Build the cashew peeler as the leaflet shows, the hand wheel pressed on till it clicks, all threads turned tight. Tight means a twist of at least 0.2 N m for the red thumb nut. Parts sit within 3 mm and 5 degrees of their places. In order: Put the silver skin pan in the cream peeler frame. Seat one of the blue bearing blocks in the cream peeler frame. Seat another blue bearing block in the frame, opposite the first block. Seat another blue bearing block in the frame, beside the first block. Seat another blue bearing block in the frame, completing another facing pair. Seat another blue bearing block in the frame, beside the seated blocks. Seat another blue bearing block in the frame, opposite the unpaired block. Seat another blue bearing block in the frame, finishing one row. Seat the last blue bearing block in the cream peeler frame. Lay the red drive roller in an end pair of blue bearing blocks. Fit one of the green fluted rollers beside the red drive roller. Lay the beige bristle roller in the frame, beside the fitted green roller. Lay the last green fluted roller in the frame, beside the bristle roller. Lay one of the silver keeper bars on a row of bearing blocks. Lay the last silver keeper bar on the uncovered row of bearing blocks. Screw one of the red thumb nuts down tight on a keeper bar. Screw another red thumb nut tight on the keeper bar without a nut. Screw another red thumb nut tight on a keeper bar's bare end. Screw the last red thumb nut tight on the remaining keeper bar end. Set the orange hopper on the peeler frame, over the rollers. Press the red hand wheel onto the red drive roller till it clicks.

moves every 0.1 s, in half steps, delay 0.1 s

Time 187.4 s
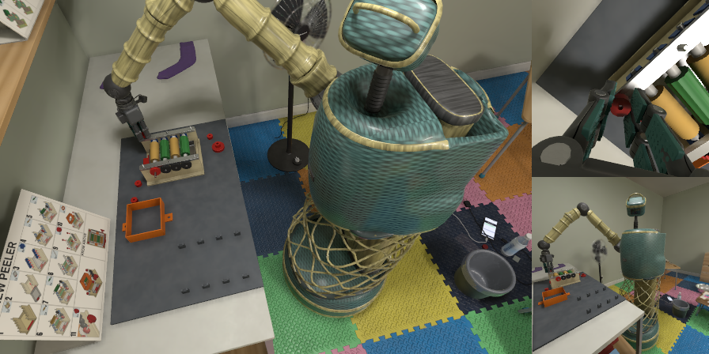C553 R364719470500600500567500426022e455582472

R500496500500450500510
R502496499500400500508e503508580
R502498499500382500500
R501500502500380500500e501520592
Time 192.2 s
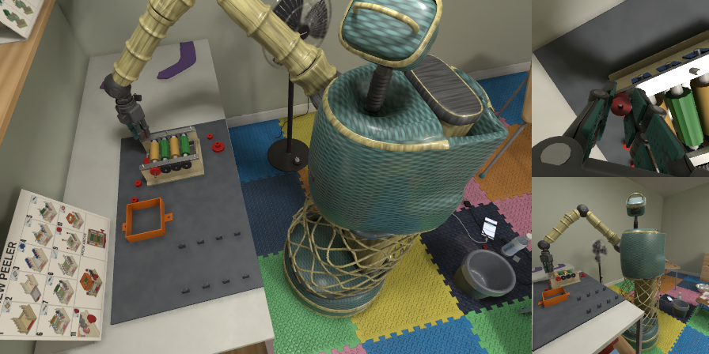C553 R364719470499600499583500445022e455582479

R503496500502516499500
hold
hold
R503496500502450499510
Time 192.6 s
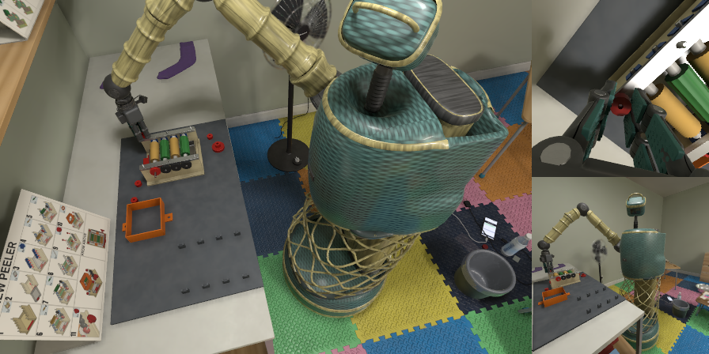C553 R364719470499600500567500425022e455582474

R503494500502400499507
R503496500500382500500e502516591
R500500500500382500500
R499502498499382498500
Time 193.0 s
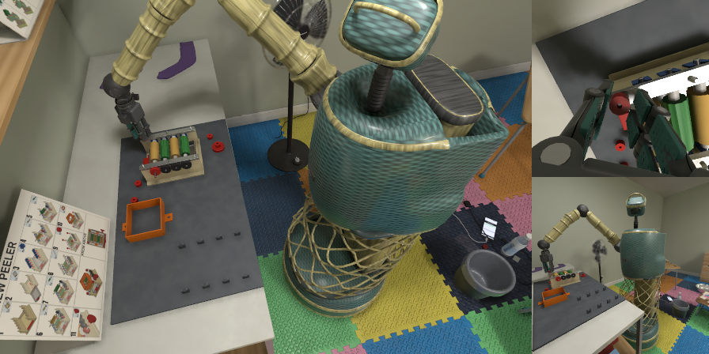C553 R365718470500600501597500476029e455583486

R500500497499382498500e500534588
R502500499498382501500
R501500502498384501500e502538581
R502500499500384500500
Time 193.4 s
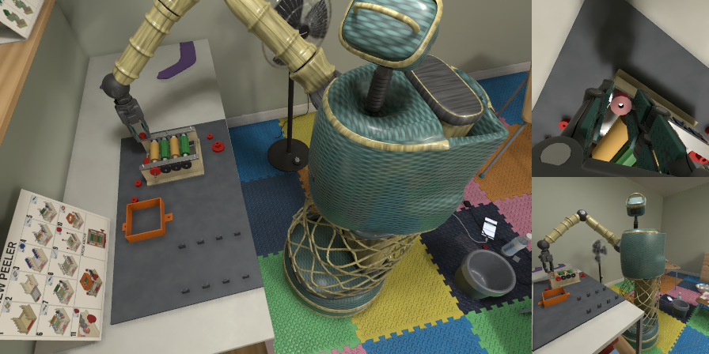C553 R364718470500600500579500561029e455590505

R500500497500384500500e499544568
R500500497497386500500
R500500500497388500500
R500500500500388500500e499542550
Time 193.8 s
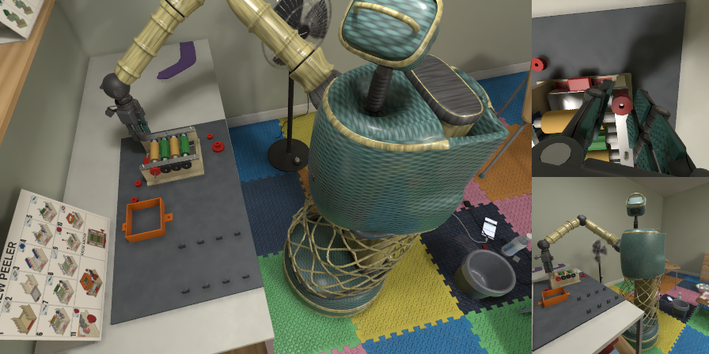C553 R364718469500600500502500600030e455599520

R502498499500388500500
R500500500498390501500
R500500500498392501500e499540537
R502500499500394500500
